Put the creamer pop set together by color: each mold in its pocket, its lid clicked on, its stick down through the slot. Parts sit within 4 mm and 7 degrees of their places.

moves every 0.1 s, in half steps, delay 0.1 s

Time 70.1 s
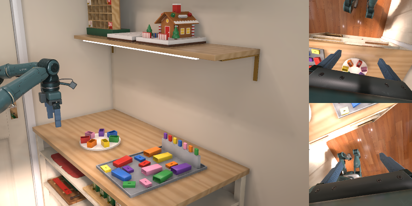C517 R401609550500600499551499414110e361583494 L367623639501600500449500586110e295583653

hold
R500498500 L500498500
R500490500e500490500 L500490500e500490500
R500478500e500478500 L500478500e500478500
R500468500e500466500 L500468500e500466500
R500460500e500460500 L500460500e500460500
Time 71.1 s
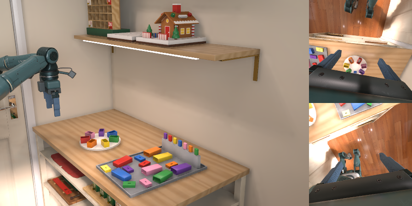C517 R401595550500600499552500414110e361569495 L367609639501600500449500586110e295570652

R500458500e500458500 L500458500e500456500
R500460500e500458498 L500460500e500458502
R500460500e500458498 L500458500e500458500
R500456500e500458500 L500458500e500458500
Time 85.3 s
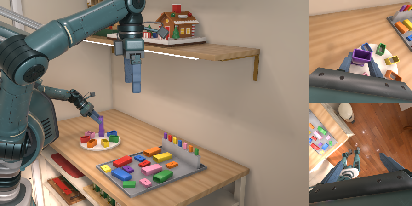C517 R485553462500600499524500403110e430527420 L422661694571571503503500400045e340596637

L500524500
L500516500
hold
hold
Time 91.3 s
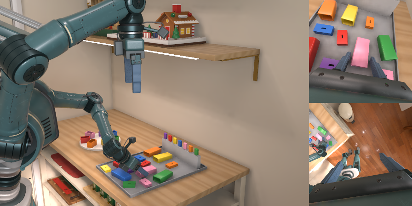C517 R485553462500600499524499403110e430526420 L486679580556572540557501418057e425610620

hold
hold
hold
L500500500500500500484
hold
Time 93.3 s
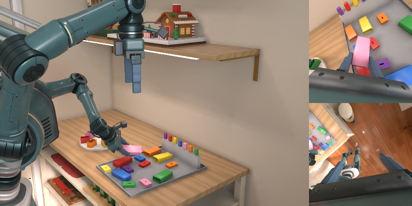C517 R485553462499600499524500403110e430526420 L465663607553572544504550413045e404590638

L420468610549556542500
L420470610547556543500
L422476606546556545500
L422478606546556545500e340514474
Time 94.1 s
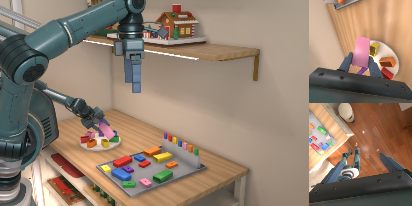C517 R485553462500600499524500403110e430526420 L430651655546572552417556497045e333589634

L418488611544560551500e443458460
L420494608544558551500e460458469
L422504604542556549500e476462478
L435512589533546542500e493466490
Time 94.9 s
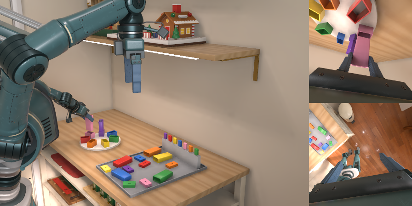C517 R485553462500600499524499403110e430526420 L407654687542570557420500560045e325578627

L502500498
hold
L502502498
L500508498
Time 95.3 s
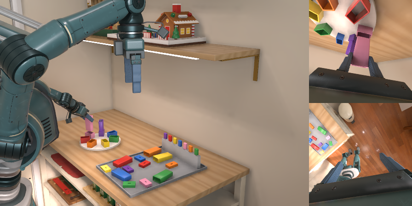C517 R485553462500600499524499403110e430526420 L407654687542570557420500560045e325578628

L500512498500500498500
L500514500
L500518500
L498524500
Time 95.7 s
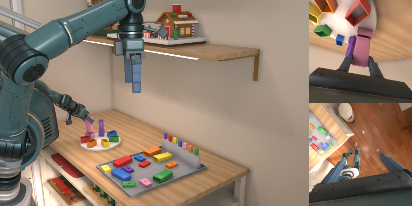C517 R485553462500600499524500403110e430526420 L407657686543570557420500560045e325580628

L498530500
L498532500
L500528500
L500518500
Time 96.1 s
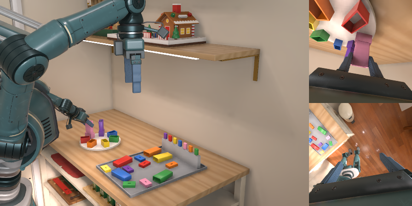C517 R485553462500600499524500403110e430526420 L407663686543570557420500560045e326583629

L500510500
hold
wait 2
L500500498500500500510
L500500498500500500508
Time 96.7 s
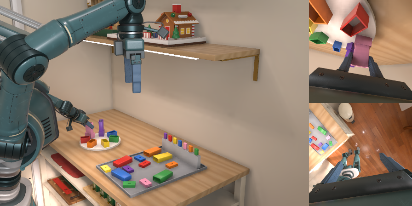C517 R485553462500600499524500403110e430526420 L407665687543570557420500560045e327583630

hold
hold
hold
hold
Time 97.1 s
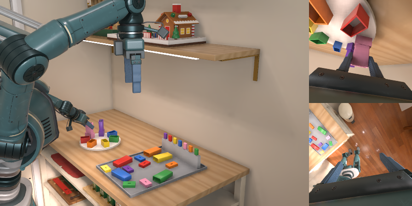C517 R485553462500600499524500403110e430526420 L407665686543570557420500560051e327583630

L500490500
L500466502
L500432500
L502398498500498500500e478450476
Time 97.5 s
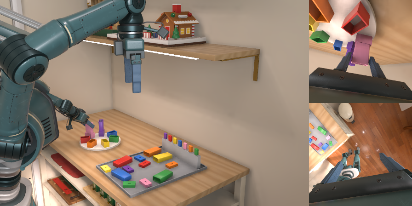C517 R485553462500600499524499403110e430526420 L407662686543570557420501560053e326582629

L516402473487494493500
L540452425466486481500
L558502387448478472500
L565526375442474470500e507524512
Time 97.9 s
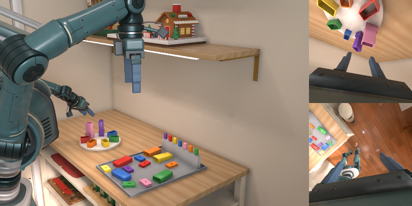C517 R485553462500600499524499403110e430526420 L412645676545575549417516553053e323573625

L564530373440474475500e517530519
L564532371438474479500e524530524
L562532373439472485500e532530530
L562532373437472489500
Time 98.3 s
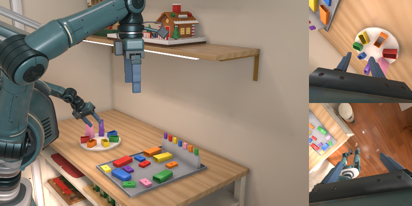C517 R485553462500600499524500403110e430527420 L425651649552582523415548521053e328580630

L560532373437472491500
L558532373437470495500
L558532373438470499500
L558534373436472503500
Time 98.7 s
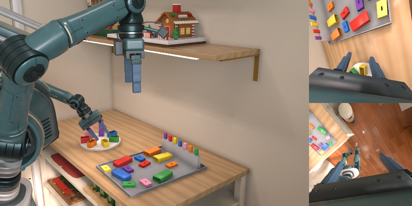C517 R485553462500600499524500403110e430527420 L436657626554584500417554485053e337584636

L559534375436472507500
L557534375439472511500
L555534375441474515500
L551536382443476516500e609536510
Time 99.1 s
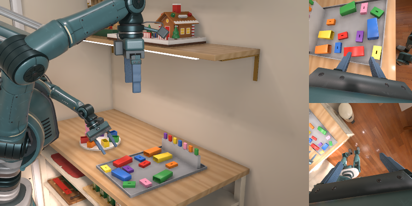C517 R485553462500600499524499403110e430527420 L448664600553580473422534448053e356590643

L545532400451480516500e598532500
L533528431465486513500e570522499
L517520463481492508500
L507508485
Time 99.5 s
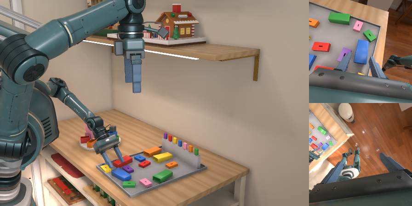C517 R485553462500600499524499403110e430527420 L458671578549573452429502430053e378597644

hold
L500500500500500500500
L500500500
hold
L500502500
L502510500500502498500
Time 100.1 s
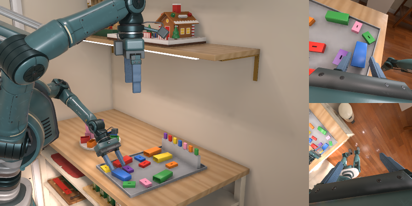C517 R485553462500600499524500403110e430526420 L459672577549572451429500429053e378598644

L502522500500504498500
L500532500
L500532500
L498526500
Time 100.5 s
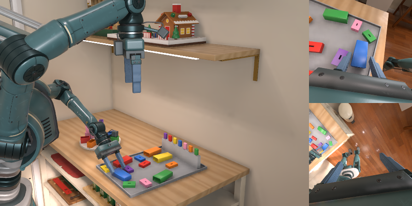C517 R485553462500600499524500403110e430526420 L459676577549572450428501430053e380599643

L498516500
hold
hold
hold
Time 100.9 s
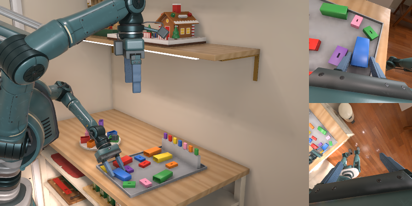C517 R485553462500600499524500403110e430526420 L459680577549572450428501431053e381601643

L500500502500500500488
hold
hold
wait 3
L500492504502500502500
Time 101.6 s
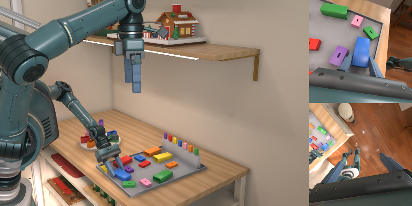C517 R485553462500600499524500403110e430526420 L459680577549572450428501431046e381601643

L499472512504500504500
L495454537511500509500
L488446573521500518500
L482446602530500528500
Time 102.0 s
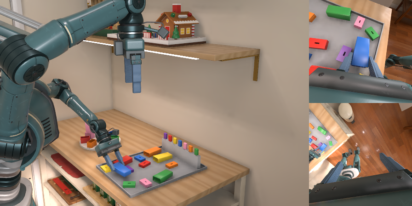C517 R485553462500600499524500403110e430526420 L458672585544579457428502430046e376596644

L479452616535500533500
L477460624537500535500
L476464628539502535500
L476468630539502535500
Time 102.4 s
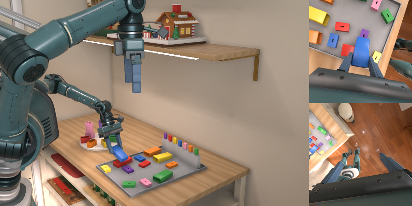C517 R485553462500600499524500403110e430526420 L453664607525594476428502431046e372592644

L476470630539502535500e520486500
L476472630541502537500e526486502
L476472630541502537500e532488500
L476474632541500537500e534494499
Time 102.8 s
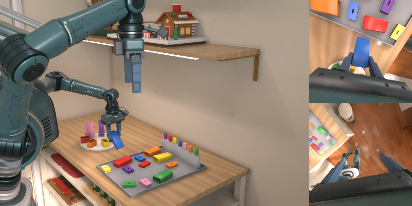C517 R485553462500600499524500403110e430526420 L447657637497600507426502433046e376589645

L476476634541502537500e538494499
L474478634541502537500e542496493
L476480634541502537500e546496492
L476486630541502537500e550498492
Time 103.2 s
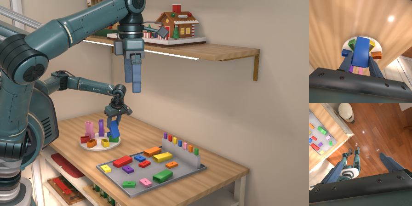C517 R485553462500600499524500403110e430526420 L442652665472590533425501434046e384588644

L478494626539502535500
L482504606532502530500
L489516571524502520500
L495520539513502511500
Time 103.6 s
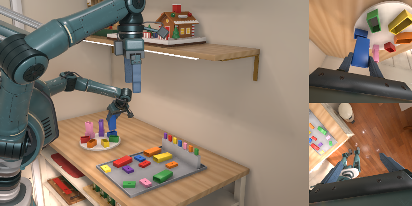C517 R485553462500600499524499403110e430526420 L438652685456574550425500434046e391588642

hold
hold
L500500500502500500500
hold
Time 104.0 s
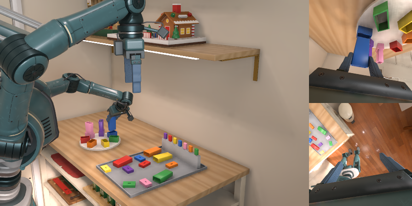C517 R485553462500600499524500403110e430526420 L438654688454571553424500435046e395590641

hold
L500506500
L498510502
L498514502
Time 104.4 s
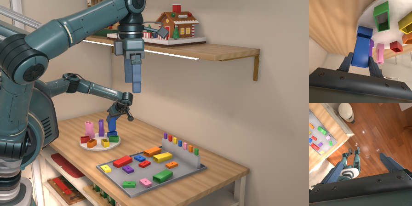C517 R485553462500600499524500403110e430526420 L438655688454571553424500435046e395590641

L500516500
L500524500498502502500
L500528500
L500530500500500500500
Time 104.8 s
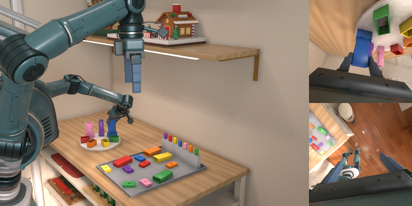C517 R485553462500600499524500403110e430526420 L438659688454571553424499435046e396592641

L500530500
L500522498
L500514500
L500506500
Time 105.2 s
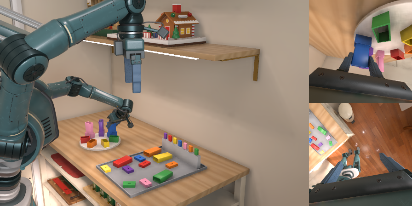C517 R485553462500600499524499403110e430526420 L438664688454571553424499435046e397594640

hold
hold
L500502500
L500502500500500500510
L500502500500500500508
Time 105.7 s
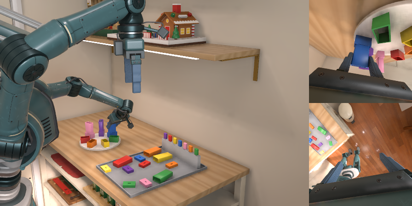C517 R485553462500600499524500403110e430526420 L438664688454571553424499435045e398594640

hold
hold
L500496500
L500476500
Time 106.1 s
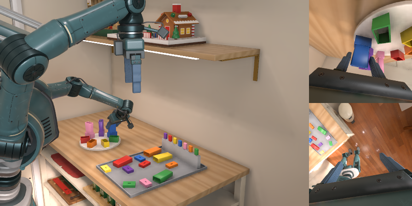C517 R485553462500600499524500403110e430526420 L438665688454571553424499435053e398594640

L500450500
L500414502
L503398492500496498500
L514432451497472488500
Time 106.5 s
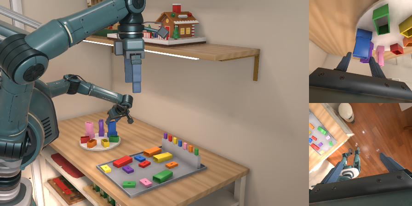C517 R485553462500600499524499403110e430526420 L438652688454571553424500435053e393589642

L527484406492448477500
L535522379492432473500
L536536373492426475500e537510487
L534542371492424481500
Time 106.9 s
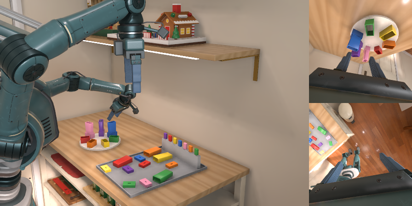C517 R485553462500600499524499403110e430526420 L443649668450581531454506411054e399589640

L534542371493424485500
L536544371493424490500
L536546373492424495500
L536548373492424501500
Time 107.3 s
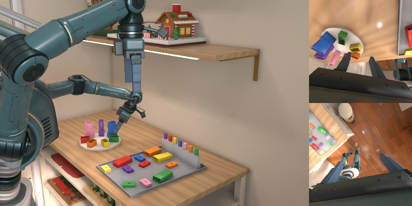C517 R485553462500600499524499403110e430526420 L451657642450587500507503400054e406594637

L537546377490426505500
L535546381491430509500
L532546393491434511500e521532482
L524540420493452511500e517524485
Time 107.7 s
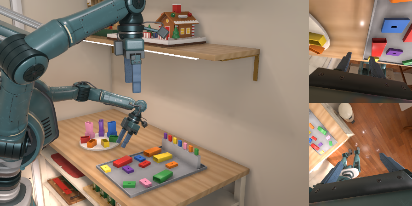C517 R485553462500600499524499403110e430526420 L458667616455583469556499417054e411602633

L514530453496470506500
L506516477498486502500
hold
hold
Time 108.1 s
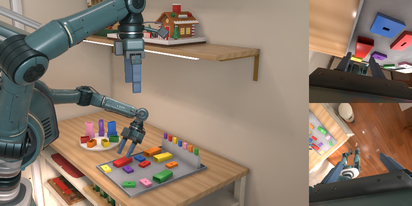C517 R485553462500600499524500403110e430526420 L461672607458580458571499429053e412604631

hold
hold
L502508502
L504518500
L502530500
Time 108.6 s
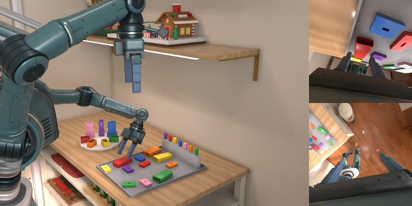C517 R485553462500600499524499403110e430526420 L461673607459581458571499429053e413605631

L500534500
L498530500
L500520500
L500510500
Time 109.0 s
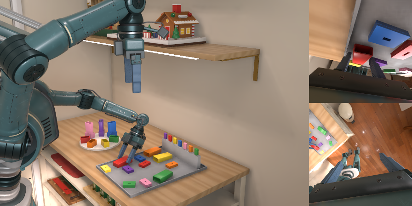C517 R485553462500600499524499403110e430526420 L461679607458580458571499429053e414608629

L500504500
hold
hold
L500500500500500500488
hold
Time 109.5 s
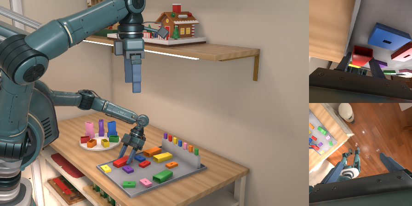C517 R485553462500600499524500403110e430526420 L461680607458581458571499429048e414608629

hold
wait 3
L494490506504498502500
L483474517512496503500
L463456539531490506500
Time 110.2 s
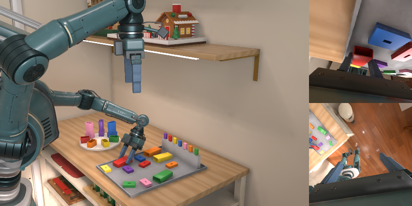C517 R485553462500600499524500403110e430526420 L461679608458581459571501430045e413606631

L439442565553482508500
L420438586569476509500
L413440593575472504500
L411444595576470500500
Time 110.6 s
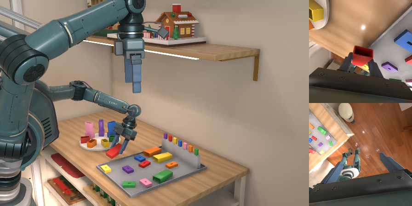C517 R485553462500600499524500403110e430526420 L447667622458590487579529447045e396595640

L409446597576470494500
L409450597575470488500
L409454599577470480500
L409460599576472474500
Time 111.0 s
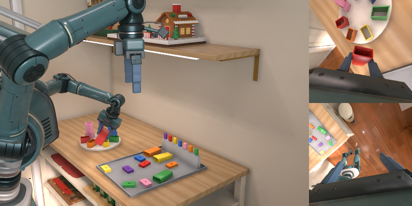C517 R485553462499600499524500403110e430526420 L430658640462590523589543481045e380590644

L409466597574474468500
L413484593569478465500
L419506588565482463500
L437524567550488468500
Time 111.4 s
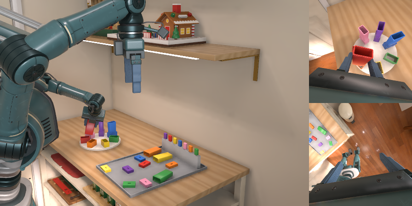C517 R485553462499600499524500403110e430526420 L411651660472575561596521518045e356589643

L465534537527496480500
L489530515511500491500
L498516504
hold
